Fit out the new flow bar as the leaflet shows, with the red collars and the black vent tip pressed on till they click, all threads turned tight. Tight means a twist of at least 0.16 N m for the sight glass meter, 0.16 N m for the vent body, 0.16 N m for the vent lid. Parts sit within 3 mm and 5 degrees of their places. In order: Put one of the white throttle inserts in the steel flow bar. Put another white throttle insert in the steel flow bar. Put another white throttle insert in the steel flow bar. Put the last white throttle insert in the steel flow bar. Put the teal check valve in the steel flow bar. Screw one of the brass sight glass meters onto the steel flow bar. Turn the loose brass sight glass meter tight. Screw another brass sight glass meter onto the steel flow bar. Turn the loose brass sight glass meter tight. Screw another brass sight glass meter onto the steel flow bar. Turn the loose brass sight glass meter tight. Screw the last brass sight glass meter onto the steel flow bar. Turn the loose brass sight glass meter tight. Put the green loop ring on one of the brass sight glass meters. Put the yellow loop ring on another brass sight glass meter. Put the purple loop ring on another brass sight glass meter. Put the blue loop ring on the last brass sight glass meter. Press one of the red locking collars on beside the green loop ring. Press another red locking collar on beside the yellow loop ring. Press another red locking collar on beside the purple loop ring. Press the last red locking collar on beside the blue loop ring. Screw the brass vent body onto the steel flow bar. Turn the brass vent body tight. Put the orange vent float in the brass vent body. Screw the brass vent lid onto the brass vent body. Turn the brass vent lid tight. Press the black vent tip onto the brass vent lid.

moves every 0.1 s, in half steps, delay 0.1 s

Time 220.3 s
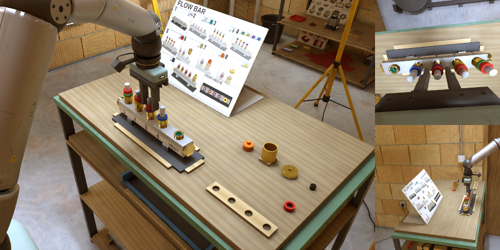C536 R477635458500600500432500574036e446540381

R511430491
R531420476
R556434457498500499504
R578458439
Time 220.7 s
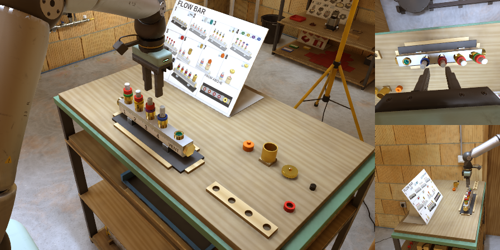C536 R482620454500600501432500574036e445536376

R590486428
R593506425
R593516427
R593524427
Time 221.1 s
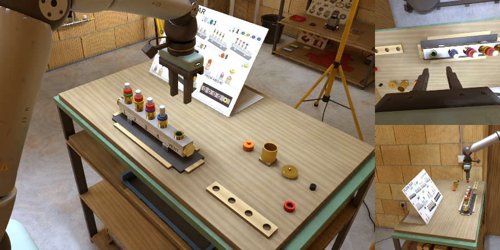C536 R502618438500600500432500574040e450534368

R593532427
R592538429
R590540430
R590542430
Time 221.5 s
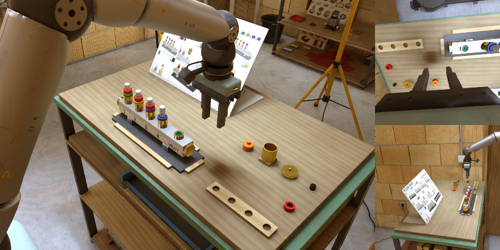C536 R522625422500600500432500574040e459535364

R590546430
R587550431
R586552433
R584554432
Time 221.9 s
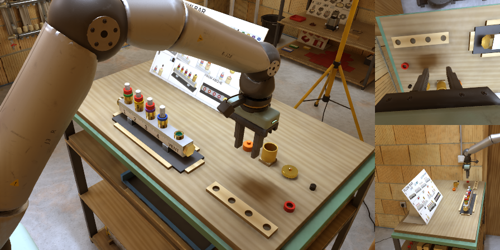C536 R541635407500600500432500574040e470540362

R582558434
R581560438
R572560445
R551554459
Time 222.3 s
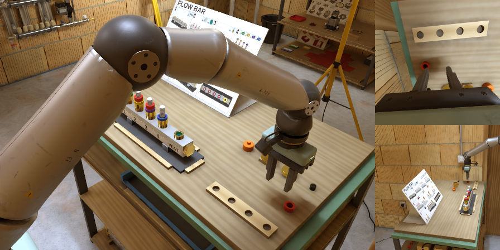C536 R559648393500600500432500574040e483549359

R529540476
R511520491
hold
hold
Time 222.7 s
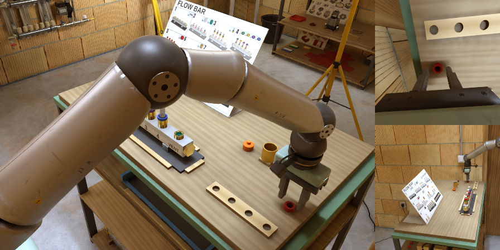C536 R565655388500600500432500574040e490555358

R501510503
R501522503
R502524501
R500518500
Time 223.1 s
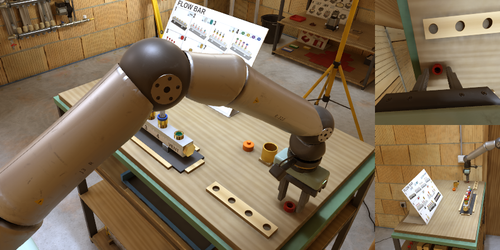C536 R565658388500600500432500574040e491556358

hold
hold
R500500500500500500460
hold
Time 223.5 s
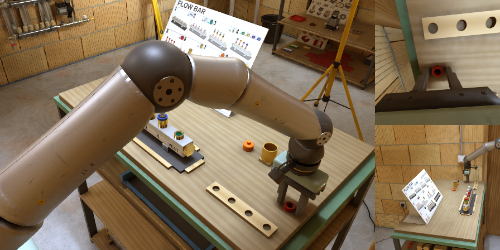C536 R565660388500600500432500574040e491557359

hold
hold
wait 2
R484476512
R464452526
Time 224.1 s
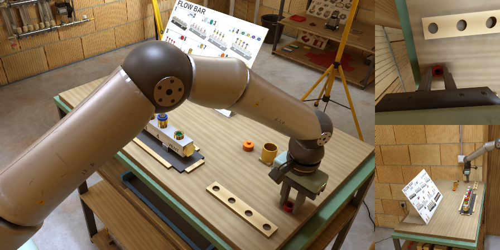C536 R565660388500600500432500574025e491558359

R440440544
R423440557
R414440565
R411444568
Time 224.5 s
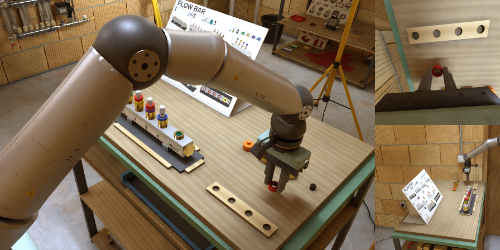C536 R553648397501600500432501574025e481548361

R411450568
R409450570
R409452570
R409456570
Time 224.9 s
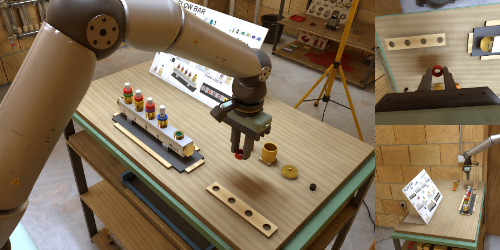C536 R533636412501600500432501574025e467539363

R409460570
R408460571
R406464571
R405468573
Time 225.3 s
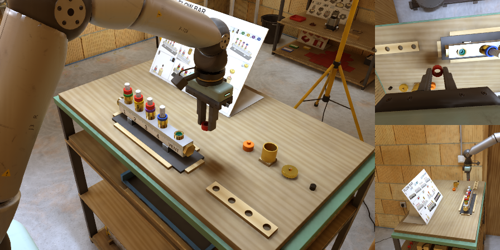C536 R513627428501600500432501574025e456535366

R405476573
R411486568
R432506550
R458520533
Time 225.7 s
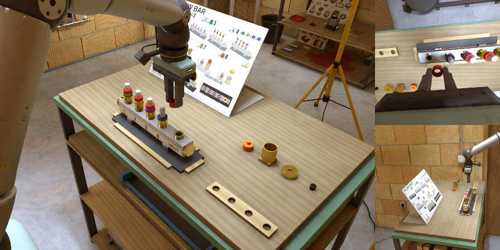C536 R493622443501600500432501574025e449534370

R481518515
hold
R500500500502500501500
hold
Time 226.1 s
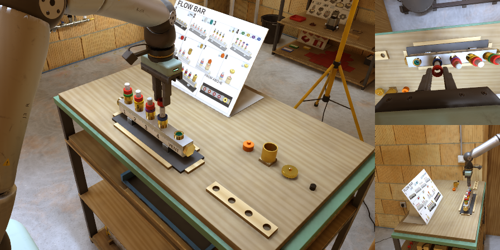C536 R487625448500600500432501574025e447535373

hold
R501504498
R501508498
R501512498
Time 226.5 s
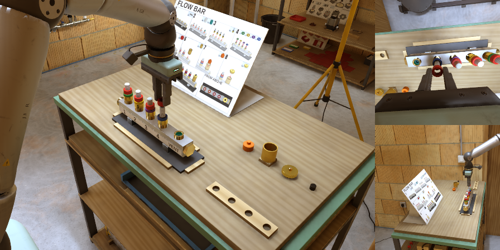C536 R487625448500600500432500574025e447535372

R500516500
R500522500
R500526500
R500528500
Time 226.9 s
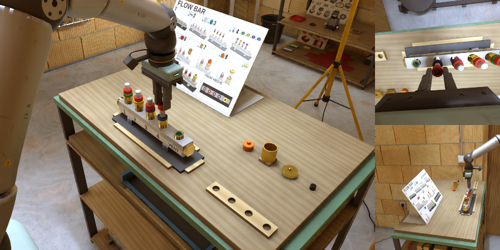C536 R487629448500600500432500574025e448536373

R500528500
R500530500
R500528500
R502528501
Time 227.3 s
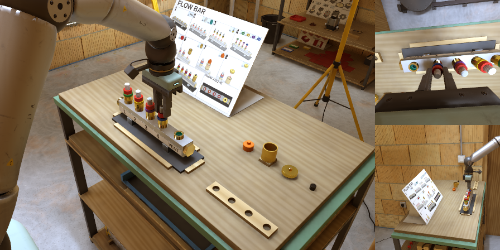C536 R487634448500600500432500574025e449537375

R502532501
R502534501
hold
R500530500497500501500
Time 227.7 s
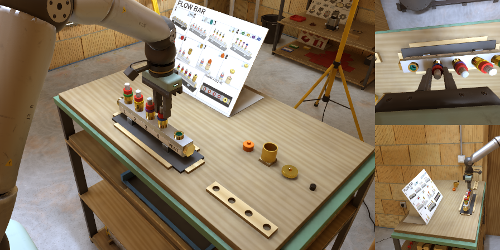C536 R487635448500600501432499574025e449537375

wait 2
R500522500
R500516500
R500510500
R500504500
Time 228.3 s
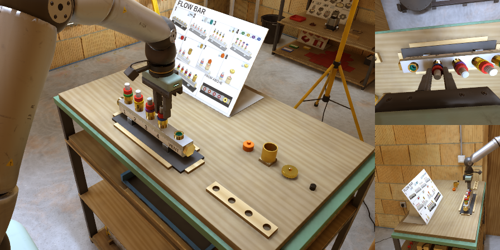C536 R487635448500600501432500574025e449537375

R500500500
R500498500
R500496500
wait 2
R500500500500500500500
hold
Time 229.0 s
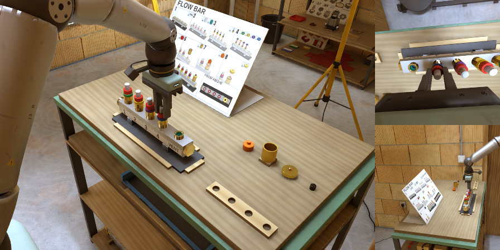C536 R487635448500600501432500574025e449537375

hold
hold
R500500500500500500511
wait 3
R500488500
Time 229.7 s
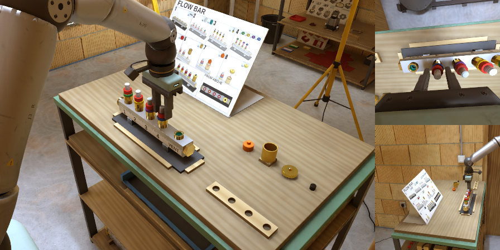C536 R487635448500600501432499574036e449537375

R503454499
R516426497
R545420489
R579434481497502501520
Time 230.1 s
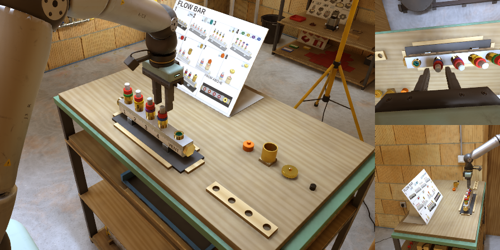C536 R487628448500600501432500574036e448535372

R605462475
R618488472500500500500
R624508472
R625522470
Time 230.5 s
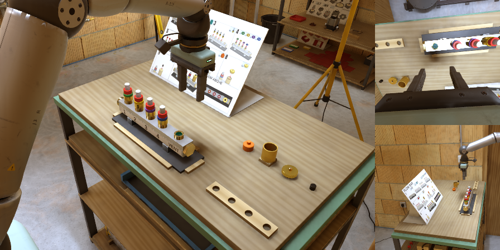C536 R509616442500600500433500574056e456538372

R620536471
R616544472
R613552473
R608562476
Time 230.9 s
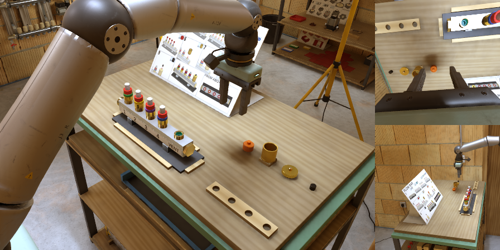C536 R536623436499600500433500574056e471549375

R600574477
R579578481
R550572489
R525552495
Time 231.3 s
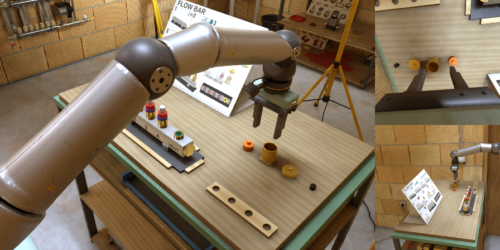C536 R557638431499600500433500574056e486565377

R509526499
hold
hold
hold
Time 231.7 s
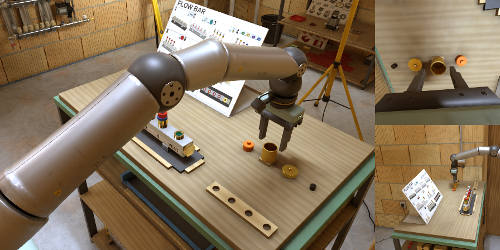C536 R561645430500600500433500574056e489570377

R497522501
R497544503
R499548504
R499536502
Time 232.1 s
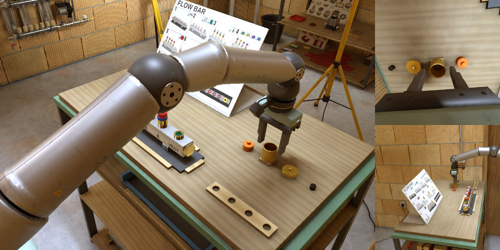C536 R560650430500600500433500574056e489571378

R500518500
hold
hold
R500500500500500500460
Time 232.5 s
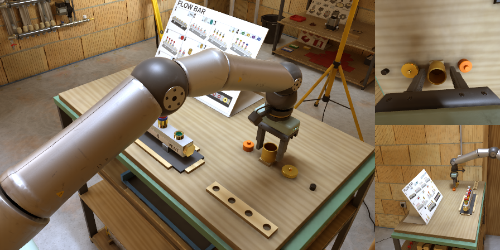C536 R560655431500600500433500574056e490573378

R500500500500500500460
R500500500500500500460
R498500499500500500490
R498500499500500500490
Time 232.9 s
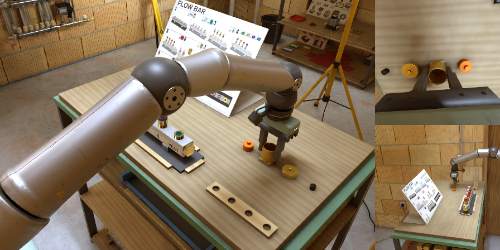C536 R560655430500600500433500574039e490573378

R500500500500500500490
hold
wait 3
R497484501500478500500
R494464500500450500500
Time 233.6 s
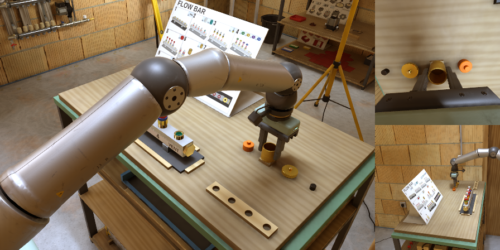C536 R560655430500600500433500574039e490573378

R480446502500424500500
R466440502500404500500
R451440503500396500500
R440446504500394500500
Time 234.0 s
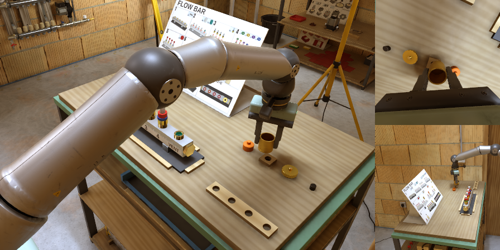C536 R556645431500600500404500529039e488566375

R433454506500392500500
R429462505500392500500
R427466504500394500500
R425470505500394500500
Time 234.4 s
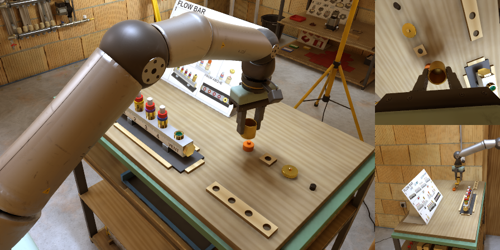C536 R542635432500600500414500450039e481553368

R423474505499394502500
R422478507499392502500
R422484507500392500500
R420490506500394500500
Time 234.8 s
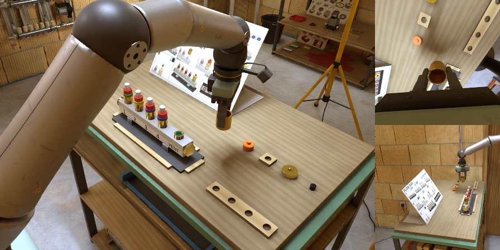C536 R525629433500600500477500403039e476544362

R421494504500394500500
R421500504500396500500
R429512505500408500500
R442522505499422502500
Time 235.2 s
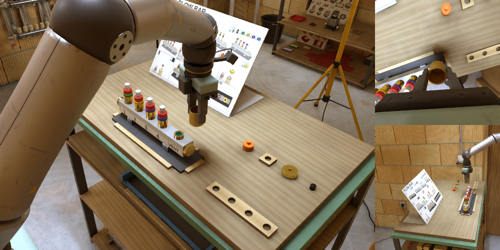C536 R507628434500600500555500416039e472539357

R465526504499442502500
R482526503500462500500
R494516500500482500500
R498504499
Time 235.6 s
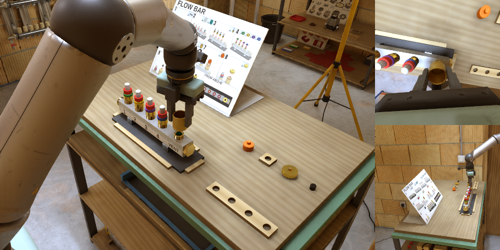C536 R498633435500600500586500449039e473539356

R500498500
R500498500500500500500
hold
R501500498
R501502498
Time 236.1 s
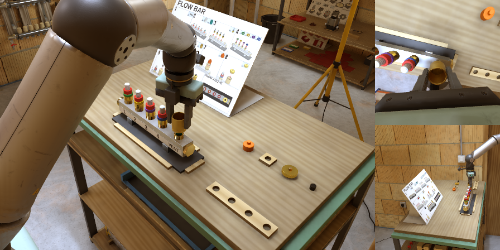C536 R498634435500600500587500452039e473540356

R501504498
R501506498
R500506500
R500506500
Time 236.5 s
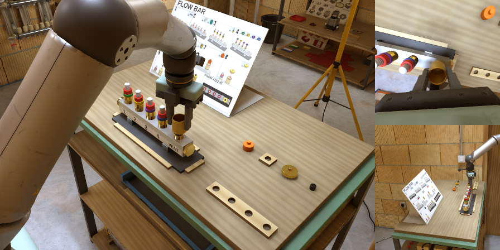C536 R498635435500600500587500451039e473540356

R500508500
R500506500
hold
hold
R502504501500548500500
